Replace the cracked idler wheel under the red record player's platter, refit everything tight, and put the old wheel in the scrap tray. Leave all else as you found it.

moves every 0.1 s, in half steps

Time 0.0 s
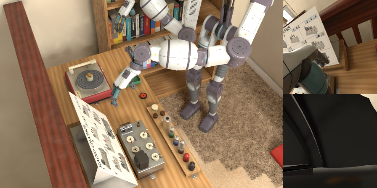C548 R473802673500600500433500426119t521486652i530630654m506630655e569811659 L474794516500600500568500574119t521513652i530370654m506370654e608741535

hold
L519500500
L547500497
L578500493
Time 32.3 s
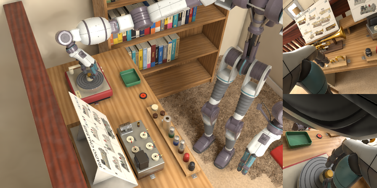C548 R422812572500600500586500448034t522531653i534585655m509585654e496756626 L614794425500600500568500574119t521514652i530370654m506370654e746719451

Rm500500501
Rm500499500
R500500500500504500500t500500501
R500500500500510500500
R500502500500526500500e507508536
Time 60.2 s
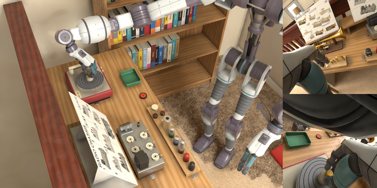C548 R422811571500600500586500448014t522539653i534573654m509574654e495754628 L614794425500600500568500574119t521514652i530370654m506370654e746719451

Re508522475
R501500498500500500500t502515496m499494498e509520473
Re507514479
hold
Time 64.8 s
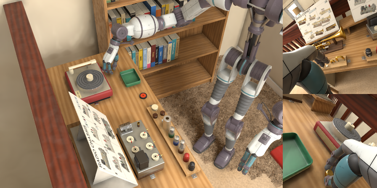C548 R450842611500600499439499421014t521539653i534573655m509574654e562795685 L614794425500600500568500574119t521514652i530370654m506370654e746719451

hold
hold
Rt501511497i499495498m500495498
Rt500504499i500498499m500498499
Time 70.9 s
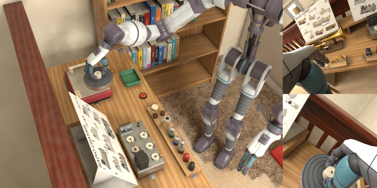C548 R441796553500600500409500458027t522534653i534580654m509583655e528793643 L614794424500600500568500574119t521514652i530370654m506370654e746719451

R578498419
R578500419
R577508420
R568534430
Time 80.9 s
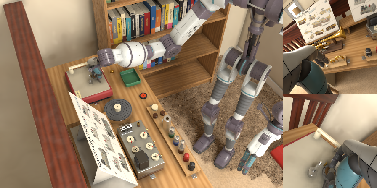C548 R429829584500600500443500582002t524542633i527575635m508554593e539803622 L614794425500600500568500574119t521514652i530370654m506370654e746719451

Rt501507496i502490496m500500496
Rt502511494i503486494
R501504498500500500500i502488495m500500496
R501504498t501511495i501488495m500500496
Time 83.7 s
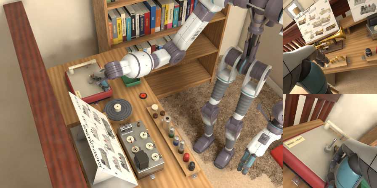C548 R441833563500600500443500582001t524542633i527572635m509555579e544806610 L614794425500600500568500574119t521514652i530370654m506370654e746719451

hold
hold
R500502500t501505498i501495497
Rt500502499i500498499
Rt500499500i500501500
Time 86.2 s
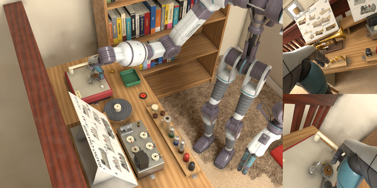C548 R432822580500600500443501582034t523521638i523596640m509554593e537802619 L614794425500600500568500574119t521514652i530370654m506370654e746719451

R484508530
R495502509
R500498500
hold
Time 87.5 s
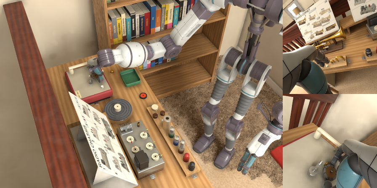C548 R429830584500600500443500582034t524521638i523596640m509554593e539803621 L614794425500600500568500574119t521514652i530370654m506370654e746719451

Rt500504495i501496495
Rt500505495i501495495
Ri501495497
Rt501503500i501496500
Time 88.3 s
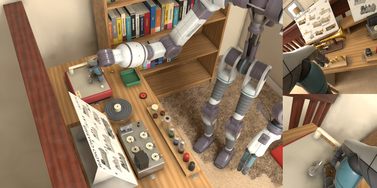C548 R429830584500600500443500582022t524528634i525587636m509554593e539803621 L614794425500600500568500574119t521514652i530370654m506370654e746719451

Rt500500499i500498499
R500502500t500502499i501495499m500500498
Rt500504498i501492498m500499496
Rt500506499i501492498
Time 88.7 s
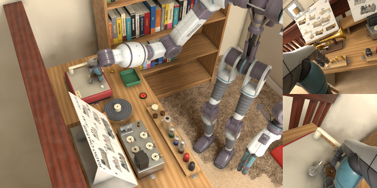C548 R429830584500600500443500582022t524528633i525587635m509554590e539803621 L614794425500600500568500574119t521514652i530370654m506370654e746719451

R500496500t500507498i501492497m500500496
R500484500m500500496
R500470500m500500496
R500460500t500506498i501493498m500500496e484490503
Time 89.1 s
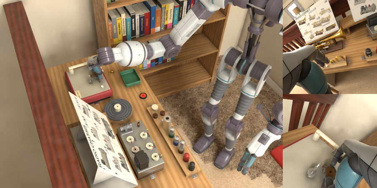C548 R429826584500600500443500582022t524528634i525587635m509554585e538803621 L614794424500600500568500574119t521514652i530370654m506370654e746719451

R512450502t500503499i501495499m500500496e488492511
R530438506500498500500t500504498i501494498m500500496
R557446513500490500500i501495498m500501497
R588472521501480498500i501494498
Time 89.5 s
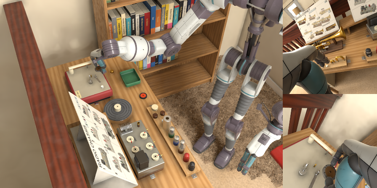C548 R438815586499600500439500579022t524529633i525587636m509554580e539803625 L614794424500600500568500574119t521514652i530370654m506370654e746719451

R609496526501476498500t500505498m500502498
R616502526501474498500i501492497e579534579
R616504524501472498500t500506498e580528582
R614506525501472498500i501491497e583522580
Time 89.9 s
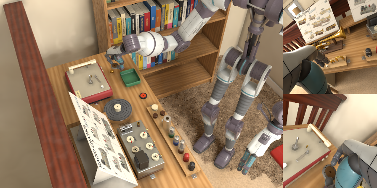C548 R461815591499600500425499566023t524529634i525587636m509556579e555810642 L614794425500600500568500574119t521514652i530370654m506370654e746719451

R604524522501474496500e588518576
R589550519499474496500e592510573
R561570514499478497500t500507498e583506561
R531574508501486498500e560506541
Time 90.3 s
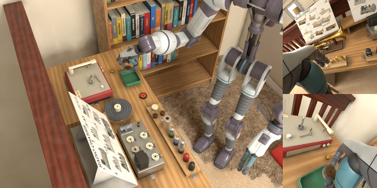C548 R478825595500600500415500552023t524528634i525586636m509556579e573813657 L614794425500600500568500574119t521514652i530370654m506370654e746719451

R510556501501492498500e532504519
R501528498e514502509
hold
hold
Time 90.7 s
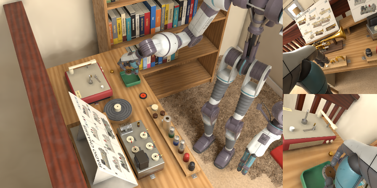C548 R478831595501600500414500550023t524528634i525586636m509556579e577813659 L614794424500600500568500574119t521514652i530370654m506370654e746719451

hold
hold
R501520503500496500500
R503542505500492500500
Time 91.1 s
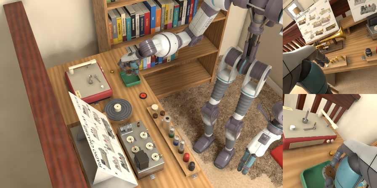C548 R478832595500600500413500549023t524528634i525586636m509556579e578813660 L614794424500600500568500574119t521514652i530370654m506370654e746719451

R505554504
R502550501
R500538500
R500528500
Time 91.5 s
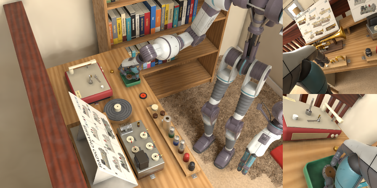C548 R479843596501600500412501547023t524528634i525586636m509556579e582814661 L614794425500600500568500574119t521514652i530370654m506370654e746719451

R500520500e506498508
R502518501
R500510500
hold
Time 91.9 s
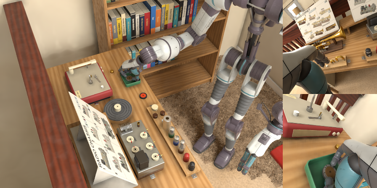C548 R479845596501600500412501547023t524528634i525586636m509556579e583813662 L614794425500600500568500574119t521514652i530370654m506370654e746719451

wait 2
Rt500503499i501496499
Rt501500500i500499500
Rt500499500i500501500
hold
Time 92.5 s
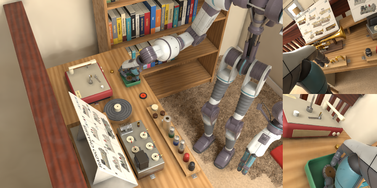C548 R479845595501600500412500547023t524528634i525587636m509556579e583813662 L614794425500600500568500574119t521514652i530370654m506370654e746719451

Rt500498500i500502500
Rt500498500i500502500
Rt499495501i499505500m500500501
Rt499495502i499506500m500499506
Rt499496502i499505500m500500507
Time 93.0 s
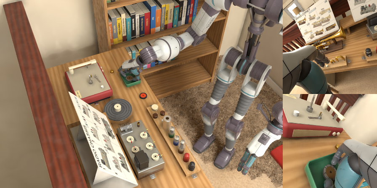C548 R479846595501600500412500548030t524523635i524592636m509555581e583813662 L614794425500600500568500574119t521514652i530370654m506370654e746719451

Ri500503500m500500507
R499490502i500502499m500500507
R499474502t500499500m500499506
R503450497500498500500m500499505
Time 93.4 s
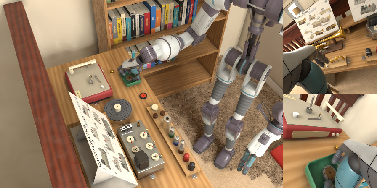C548 R479843596500600500412500547033t524522636i524594635m509555590e582813662 L614794425500600500568500574119t521514652i530370654m506370654e746719451

R507430492t500501498i500499500
R518434470500496500500t500502498e477500488
R537462439500490500500e486504478
R554488415501486498500i500499500e498510468
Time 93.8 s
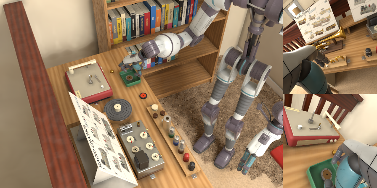C548 R483831589500600500410500544030t524523634i524594635m509554593e579813659 L614794425500600500568500574119t521514652i530370654m506370654e746719451

R559498406501484498500e503514461
R561500406500484500500e504514457
R558500408500486500500e504514457
R551500418498488499500e504510457
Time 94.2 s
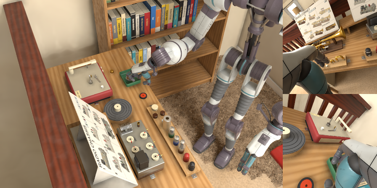C548 R495831570500600500406500534030t524524634i524593635m509554593e580816651 L614794425500600500568500574119t521514652i530370654m506370654e746719451

R541506436499492497500e506508464
R528512461501494498500
R513506481
hold
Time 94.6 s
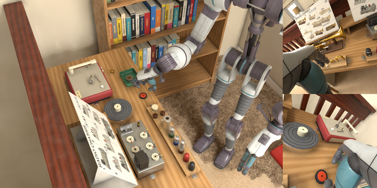C548 R501832560500600501404500530030t524524634i524593635m509554593e581818646 L614794424500600500568500574119t521514652i530370654m506370654e746719451

R498500499498500499500
hold
R497514501t500498503i499502504
R494538500
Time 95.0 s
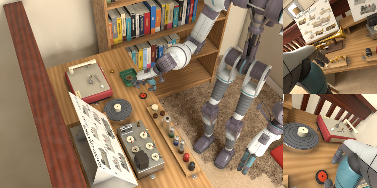C548 R501833560500600500404500529031t524523635i524594636m509554593e581818646 L614794425500600500568500574119t521514652i530370654m506370654e746719451

R493554502t500498503
R493552502i500500501
R497544501
R500534500
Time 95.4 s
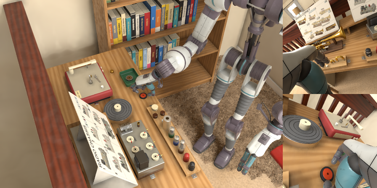C548 R500844560501600500404501530033t524521638i524595639m509554593e584818647 L614794425500600500568500574119t521514652i530370654m506370654e746719451

R500522500e502498507
R500508500
hold
hold
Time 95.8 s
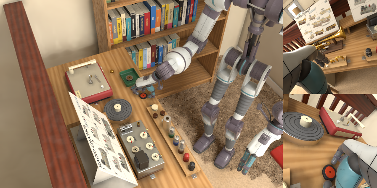C548 R500846560500600500405500530033t524521638i524595639m509554593e585818648 L614794425500600500568500574119t521514652i530370654m506370654e746719451

hold
R500502500t500504496i501497496
R500504500t500505496i501495496
R500506500i501496497
Rt500502498i500496499
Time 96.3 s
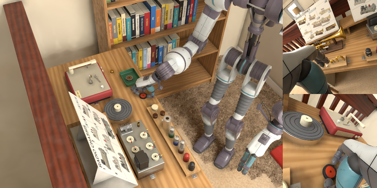C548 R500847560500600500404500530026t524526634i525590635m509554593e585818648 L614794425500600500568500574119t521514652i530370654m506370654e746719451

R500502500t500501499i500495500
Rt501501500i501495500
Ri500499500
Rt500503499i500499499m500500499
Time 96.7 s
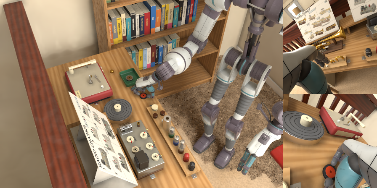C548 R500847560500600500404500530024t524527634i525587635m509554593e585818648 L614794425500600500568500574119t521514652i530370654m506370654e746719451

Rt500504499i500498499m500500496
hold
Rt500503499i501496499m500500496
R500492500m500500496
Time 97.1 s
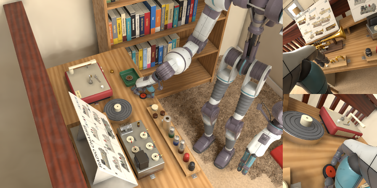C548 R500847560500600500404500530023t524528633i525588635m509554588e585818648 L614794425500600500568500574119t521514652i530370654m506370654e746719451

R500482500m500500496
R498470499
R498458499
R500436500500504500500e478500484
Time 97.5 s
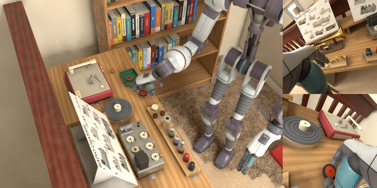C548 R500840560500600500405500530023t524528633i525588635m509554585e584818647 L614794425500600500568500574119t521514652i530370654m506370654e746719451

R499416502500508500500e471500473
R493402502500516500500e468504449
R482400504501522498500e484510415
R455420514501526498500e474506413
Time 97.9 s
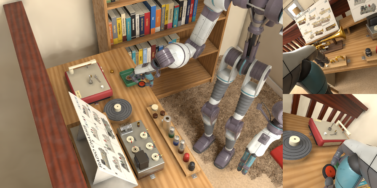C548 R497820561500600499409501541023t524528633i525587635m509554585e579819637 L614793425500600500568500574119t521514652i530370654m506370654e746719451

R427444524503526499500e453494434
R407472532503526499500t500504499i500495498m500500499e440488459
R397488535502526501500m500501498e439484467
R397500537502526501500t500505499i501494499m500501497e456488454
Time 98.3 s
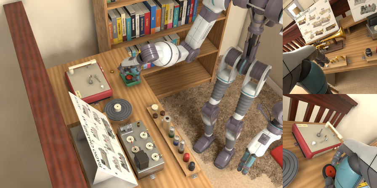C548 R481815567501600500417501555023t524528633i525587635m509555584e569817626 L614794424500600500568500574119t521514652i530370654m506370654e746719451

R397498535501526503500e465490440
R398498533499526502500m500500497
R398500533501526503500
R396498535501524503500
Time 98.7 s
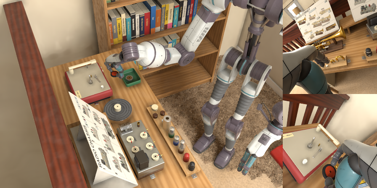C548 R456815575501600499430501572023t524528634i525587636m509555580e559813616 L614794424500600500568500574119t521514652i530370654m506370654e746719451

R395500537501524503500e448472447
R397500537501524503500e448470447
R403502533501520503500e452468448
R419520528501512503500e468476456
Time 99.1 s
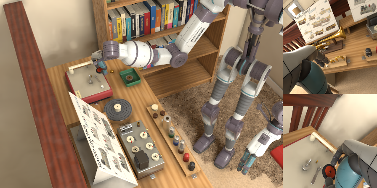C548 R435816582502600499442502582023t524528634i525587636m509555580e547807605 L614794424500600500568500574119t521514652i530370654m506370654e746719451

R439540518e487488475
R469550511
R490542505
R500526500
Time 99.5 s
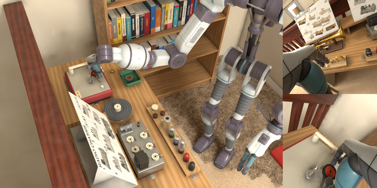C548 R429825584501600500443501582023t524528634i525587636m509555580e545805602 L614794425500600500568500574119t521514652i530370654m506370654e746719451

hold
R500500500
hold
R500502500
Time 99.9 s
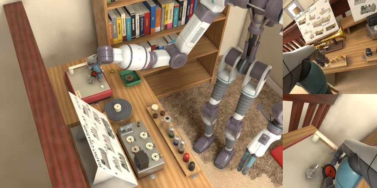C548 R429825584501600500443501582023t524528634i525587636m509555580e546806602 L614794424500600500568500574119t521514652i530370654m506370654e746719451

hold
R500502500
R502506501
R502510501
R500512500
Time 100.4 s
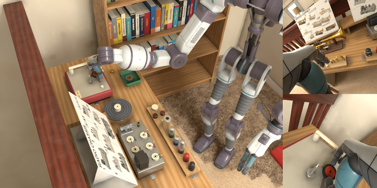C548 R430826584501600500443501582023t524528634i525587636m509555580e547806602 L614794425500600500568500574119t521514652i530370654m506370654e746719451

R500510500
hold
hold
hold
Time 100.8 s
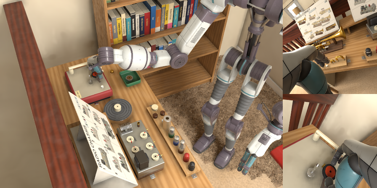C548 R430827584500600500443500582023t524528634i525587635m509555580e547806602 L614794425500600500568500574119t521514652i530370654m506370654e746719451

R500498500t500506498m500501499
R500490500
R498490499
hold
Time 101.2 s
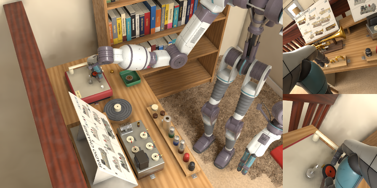C548 R430826584500600500443501582023t524528633i525587636m509556579e546806602 L614794425500600500568500574119t521514652i530370654m506370654e746719451

hold
hold
R498504499
R499508497
